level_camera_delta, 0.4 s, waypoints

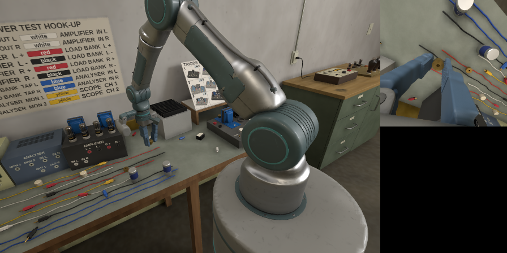R -231 492 750, -1 100 0, -68 -1 -73, 23. Base. Camera 589, -3 49 87, 100 7 0

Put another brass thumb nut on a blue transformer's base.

R632475564500501499477 B500500500
